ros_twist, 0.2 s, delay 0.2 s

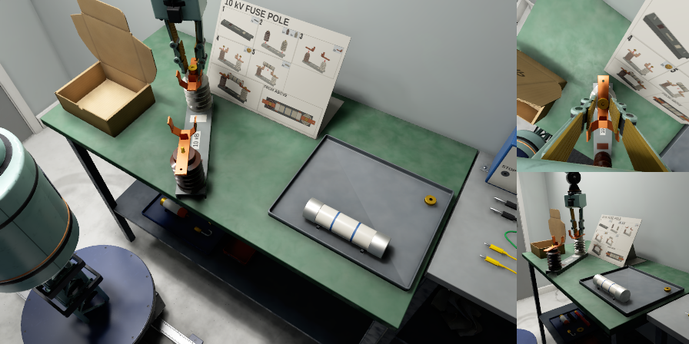R 602 -174 181, 0 0 -100, 44 -90 0, 34. Base. Camera -73 -871 918, 49 35 -80, 55 -83 -3

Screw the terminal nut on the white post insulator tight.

twist: {linear: {x: 0.000, y: 0.000, z: 0.005}, angular: {x: 0.00, y: 0.00, z: 1.50}}
gripper: {position: 0.034}
cmd_vel: {linear: {x: 0.000, y: 0.000}, angular: {z: 0.00}}
